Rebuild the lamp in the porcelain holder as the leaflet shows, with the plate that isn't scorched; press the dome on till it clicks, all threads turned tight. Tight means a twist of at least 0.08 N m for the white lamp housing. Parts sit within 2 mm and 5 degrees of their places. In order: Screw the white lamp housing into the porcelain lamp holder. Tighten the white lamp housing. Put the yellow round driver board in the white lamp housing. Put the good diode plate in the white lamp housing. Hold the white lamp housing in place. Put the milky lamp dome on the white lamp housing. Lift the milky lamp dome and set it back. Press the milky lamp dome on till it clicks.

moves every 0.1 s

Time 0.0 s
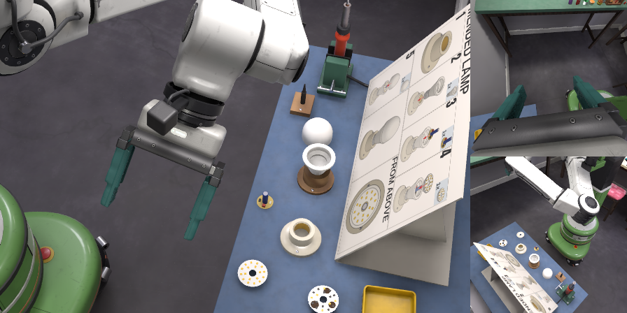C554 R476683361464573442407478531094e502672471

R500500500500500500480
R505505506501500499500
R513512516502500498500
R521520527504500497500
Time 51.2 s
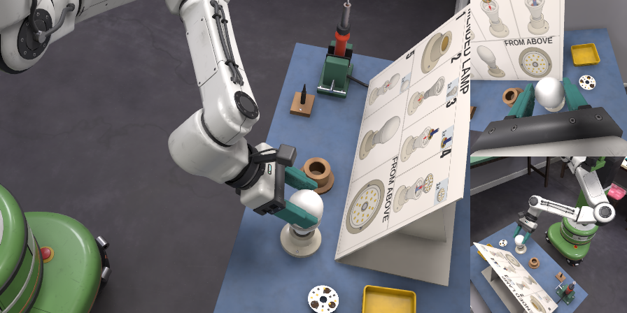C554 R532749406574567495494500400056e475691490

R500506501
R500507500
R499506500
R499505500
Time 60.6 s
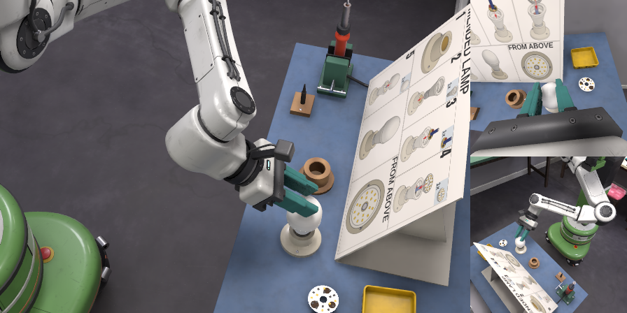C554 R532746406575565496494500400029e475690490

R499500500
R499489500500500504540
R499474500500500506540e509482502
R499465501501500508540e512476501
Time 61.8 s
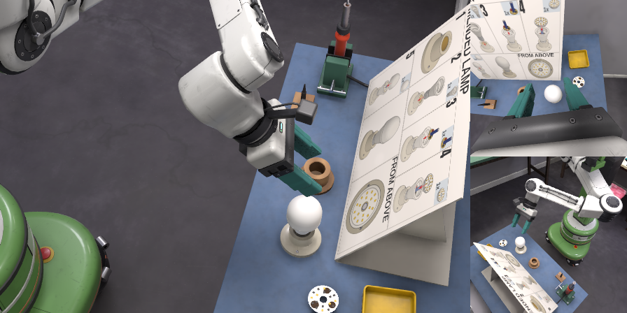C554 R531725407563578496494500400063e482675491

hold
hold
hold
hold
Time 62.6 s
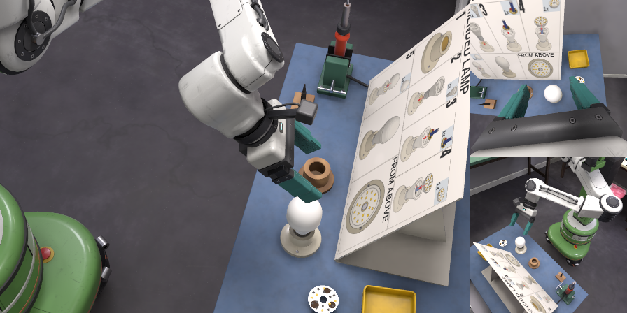C554 R531725407563578496494500400080e482675491

hold
hold
hold
hold
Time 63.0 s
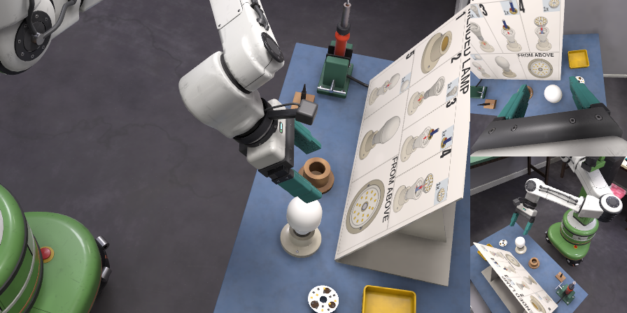C554 R531725407563578496494500400080e482675491

done
